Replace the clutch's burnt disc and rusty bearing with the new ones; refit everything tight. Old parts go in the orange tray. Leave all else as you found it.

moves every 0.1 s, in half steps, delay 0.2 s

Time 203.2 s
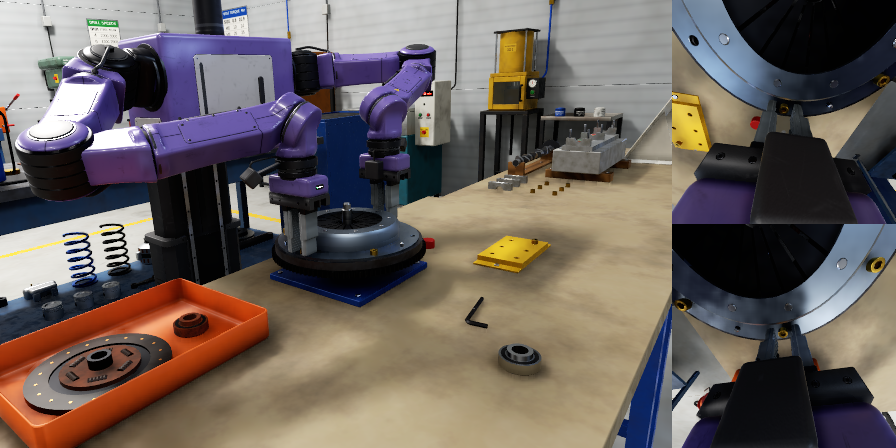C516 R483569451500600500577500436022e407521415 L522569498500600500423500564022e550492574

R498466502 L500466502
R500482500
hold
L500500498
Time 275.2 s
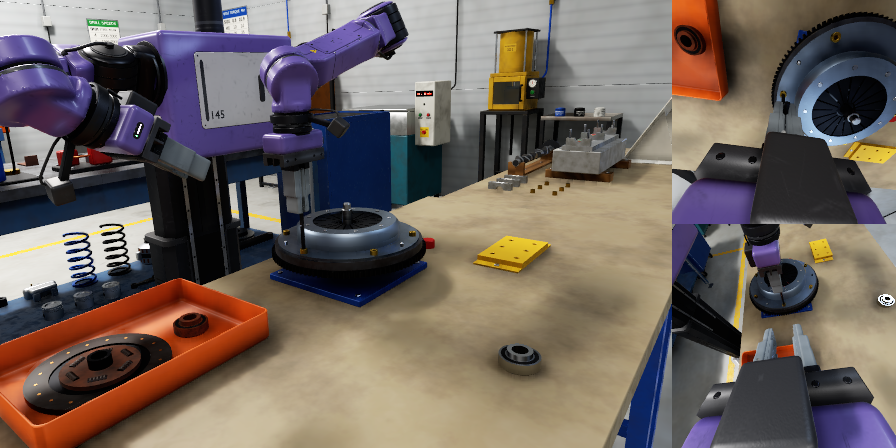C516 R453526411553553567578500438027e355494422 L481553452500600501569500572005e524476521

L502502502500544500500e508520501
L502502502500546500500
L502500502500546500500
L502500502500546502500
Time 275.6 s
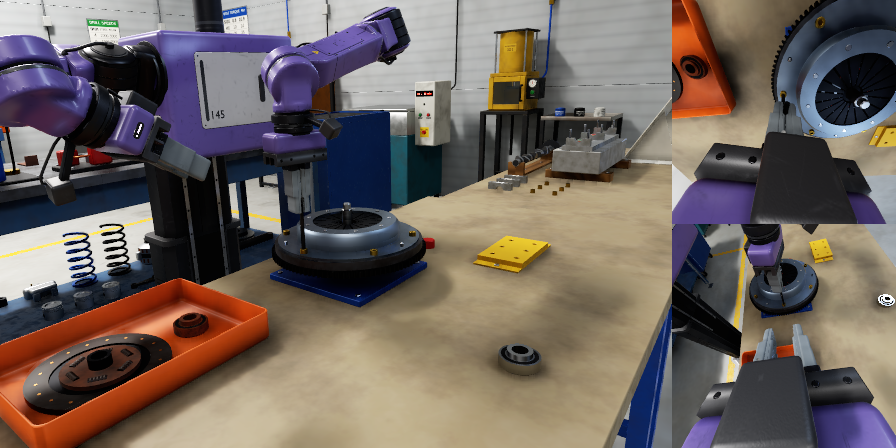C516 R453526411553553567578500438027e355494422 L482553453500600501586500551005e526479521

L502500500500532502500
hold
hold
hold
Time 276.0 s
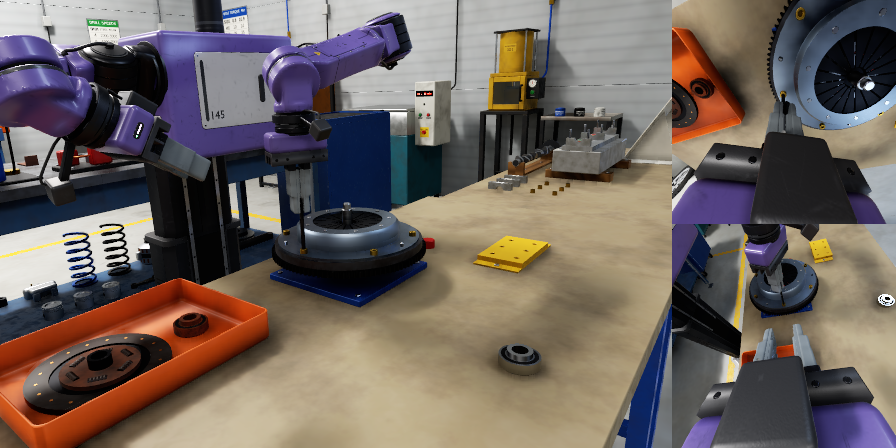C516 R453526411553553567578500438027e355494422 L482553453500600501594500534005e526481522

L500500500498498500500
R502500500 L500498500498490500500e502504500
R509500506 L500490500
R520498513498500502500 L500476500
R540498529495500503500 L500452500500498500500
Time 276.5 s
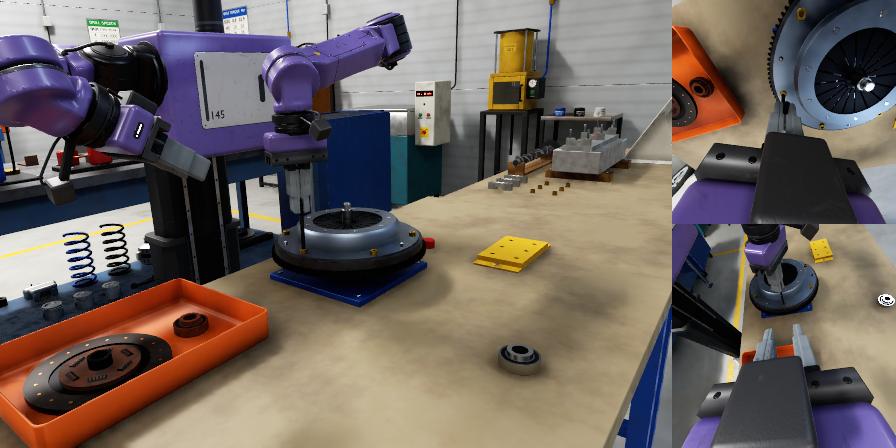C516 R453526411553553567578500438027e355494422 L482553453500600500593500537005e526481522

R560496542493498505500 L502430502500498502500
R578494556491498507500 L506414503499496504500
R589494564488498508500 L512414504496492510500
R594494567488498508500e566530468 L523428508490484521500e537486545
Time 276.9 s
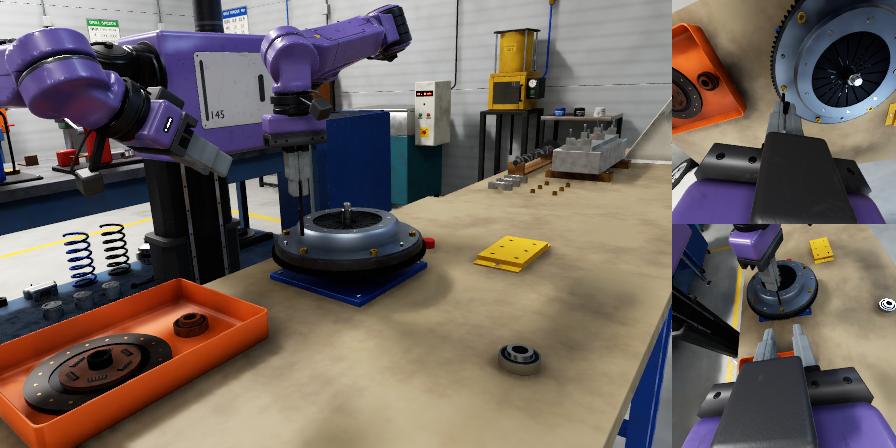C516 R460526416551556565579500438027e357495420 L482543453500600500592500539005e526477523

R594494567488498508500e578532469 L536446512485476532500
R595494565488498508500 L550464516479468543500
R597494565488498508500 L560474516471462550500
R589494564489498506500 L566478517465458551500
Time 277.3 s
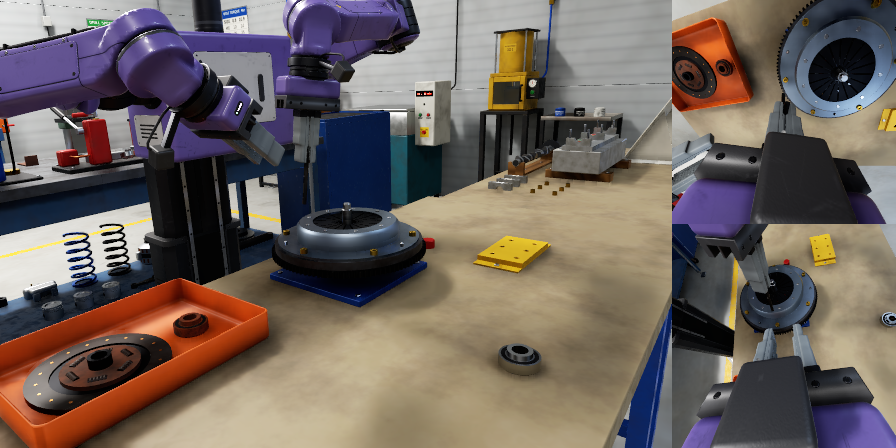C516 R479525429546564562580501440027e373501413 L488530455483598490584520550005e536474535

R580494558491500507500 L566478515461458548500
R558494542493500505500 L565478513461460542500e548568628
R538496527495500503500e547506496 L559480512462464534500
R518500513 L545486508469472525500
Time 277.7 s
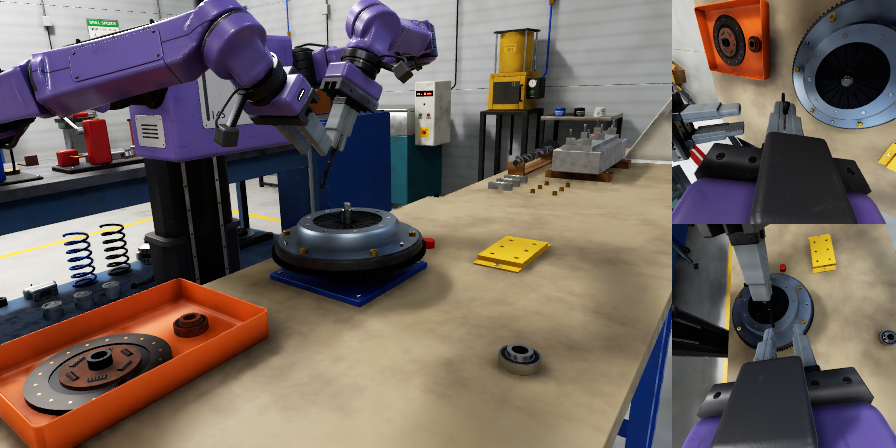C516 R494524440542570558581501441027e389503410 L500526457461584461558555560005e548485558

L530490505479482517500
R500500500 L514494502
hold
hold
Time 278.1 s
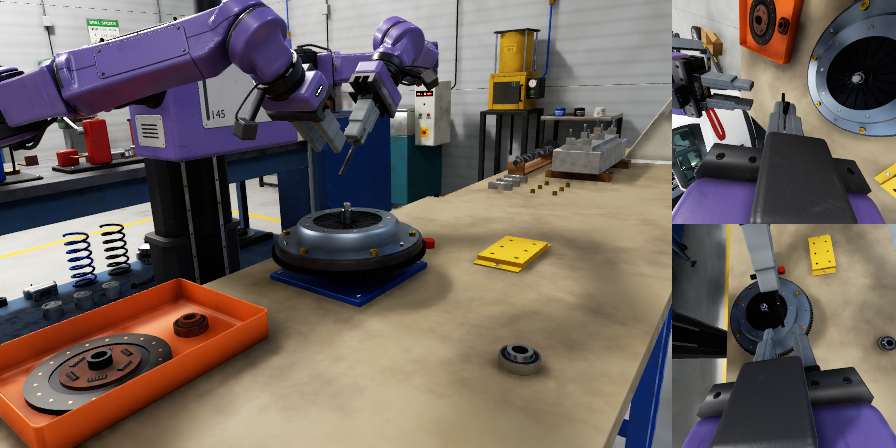C516 R497524442542571557581501441027e392503410 L506524459458572444543570558005e550491569

L500500500500500500500
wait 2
R501504504
R505510509
R511520518
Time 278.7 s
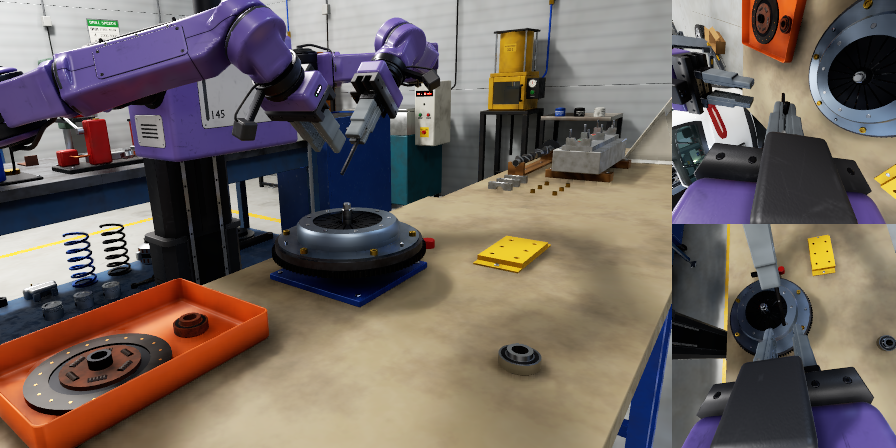C516 R497524441542570557581500441027e392503410 L506524459458571444542570557005e550492571

R518528527
R523536534498500500500
R524540537
R521534530
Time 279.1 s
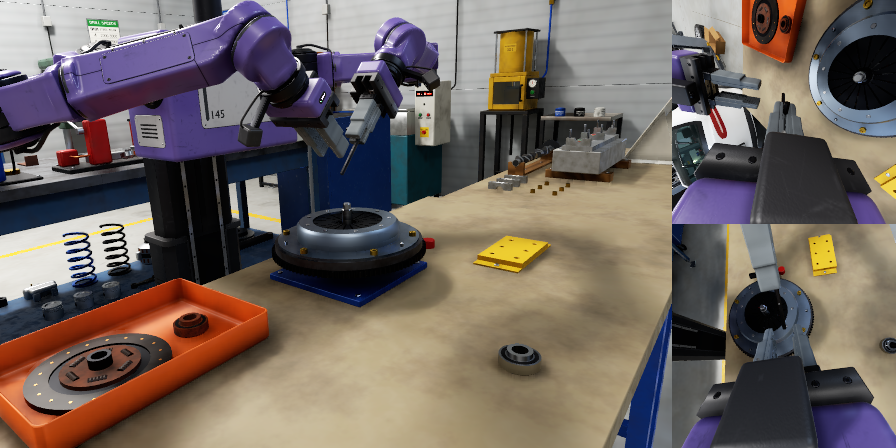C516 R499528445542570557581500441027e394505410 L506524459458571444542570557005e550492571

R514526523
R508516513
hold
hold
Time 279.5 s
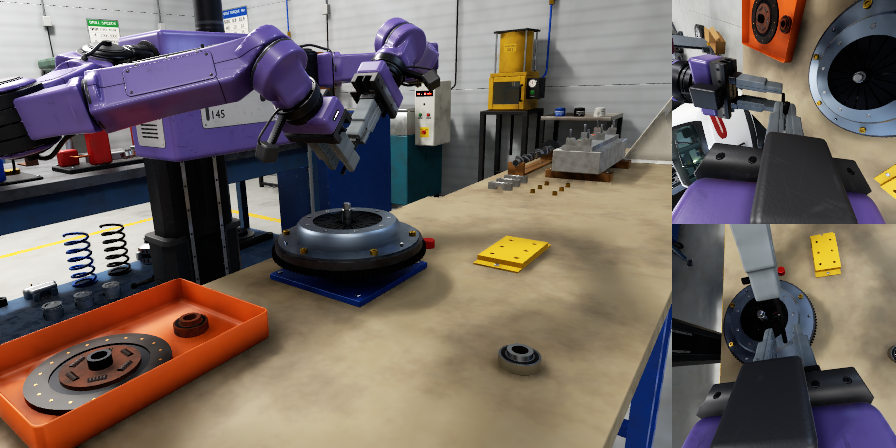C516 R502534450542571557581500441027e397507410 L506524459458571444542570557005e550492571

R500500500500500500474
hold
R500500500
hold
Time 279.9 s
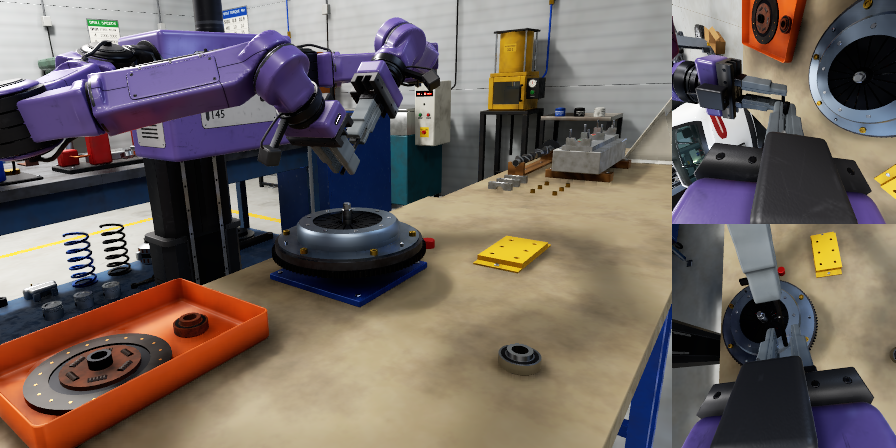C516 R503534451542571557581500441006e397507410 L506524459458571444542570557005e550492571

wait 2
L500498500500500500521
hold
L500500500
hold
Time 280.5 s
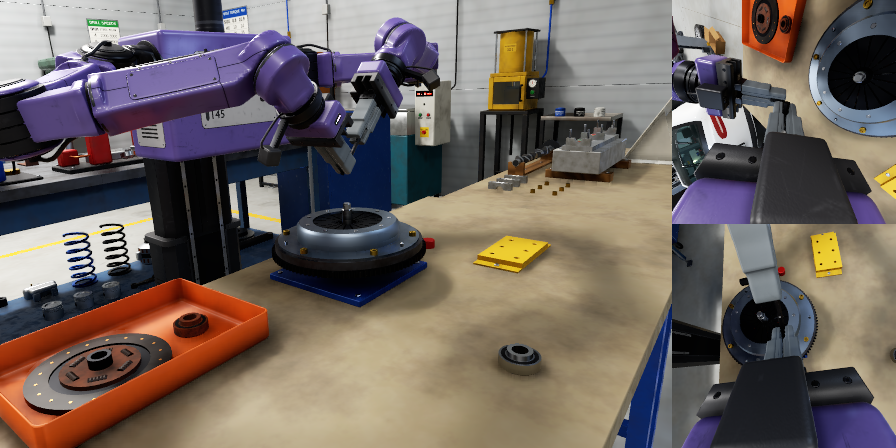C516 R503534450542571557581500441006e397507410 L506524459458571444542570557026e550491571

L500498502
L503494505
L513478518
L530454539
L544448562503500496500
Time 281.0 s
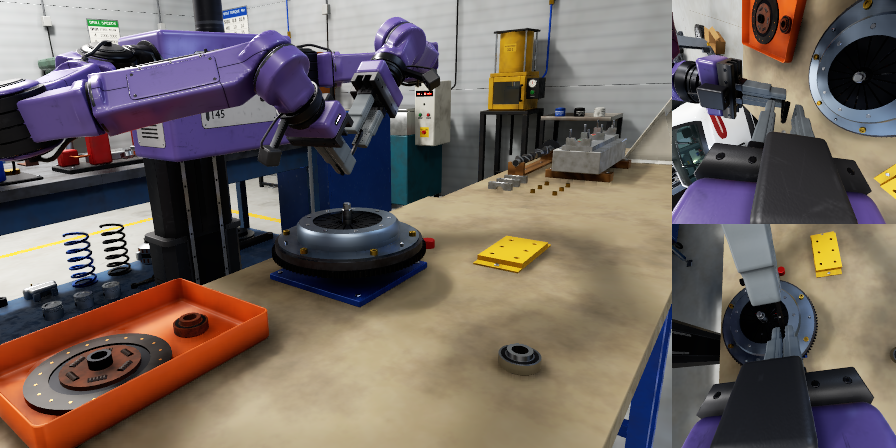C516 R503534450542571557581500441006e397507410 L507523459458571444542570557026e550491572

L554464580509500493500
R502500500498506500500 L561496595518500487500
R504502499498514502500 L573524610527500482500e487492575
R511506496495534505500e490496498 L581542623532500477500e485500577
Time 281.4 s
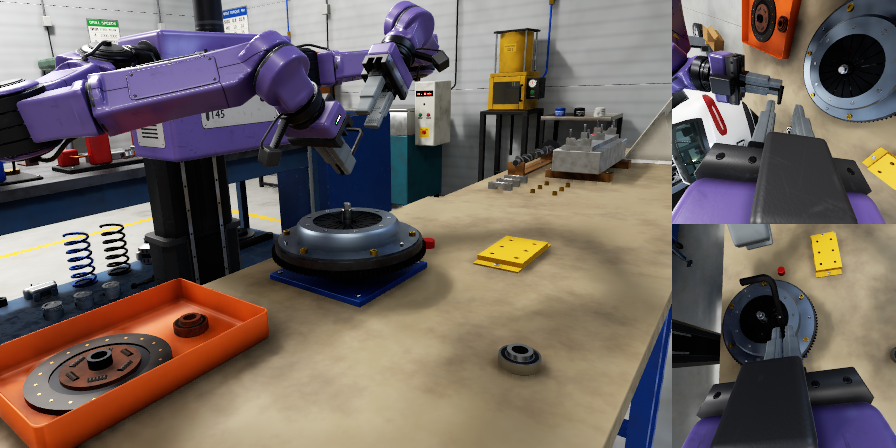C516 R503534451542571557581500441006e397507410 L515516470460574446544568559026e550487584

R517510493490556511500e490490498 L585550634535500473500
R522512491487574514500e497476495 L586552638537502474500
R522512489487586518500e515468494 L588552640539502474500
R522514488490594521500e539470496 L590550641539500474500
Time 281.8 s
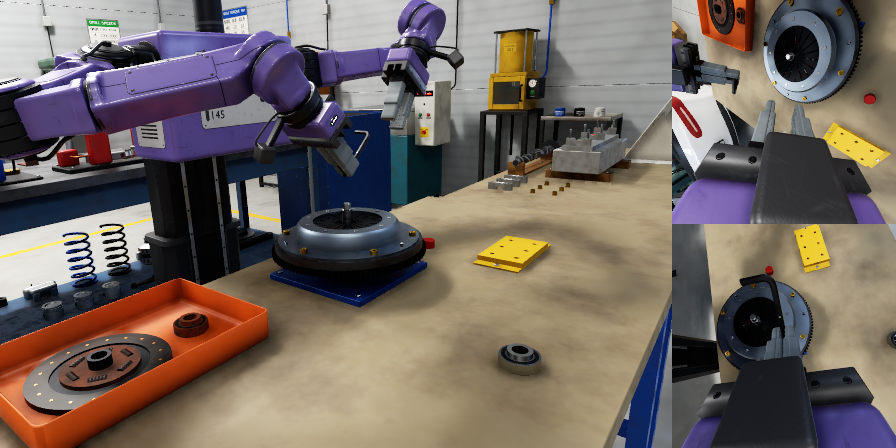C516 R504535450549574546568500427006e396507410 L527522489470586458551552569026e547487595

R522514488494598523500e563472500 L590550639539500472500
R520514487498598524500 L587548634537500474500
R516514489500598524500 L582544629535500475500
R514514490502598523500e593458516 L569536609530500479500
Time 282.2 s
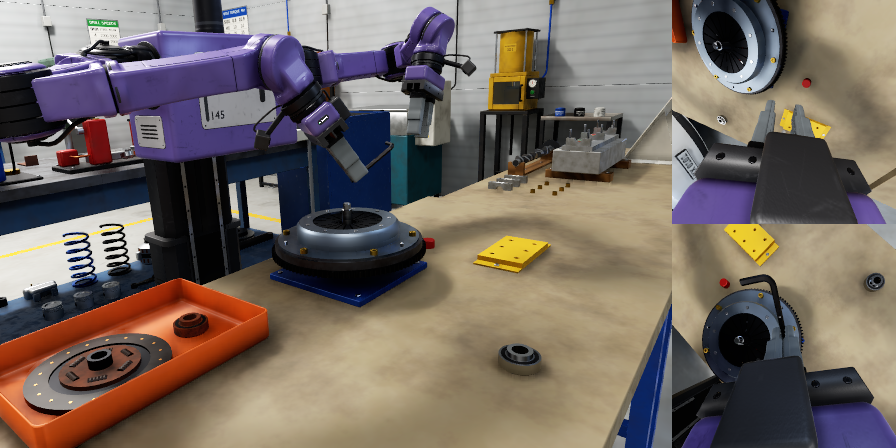C516 R509538448554584507512500401006e405500410 L545532517486597481558523579026e540489611

R511514494507598521500e595458524 L552528580523500484500e484508522
R511514496511598520500e592458530 L531518548516500490500e489508514
R511514498515598519500e583454534 L514508523
R510514500517598517500e575456537
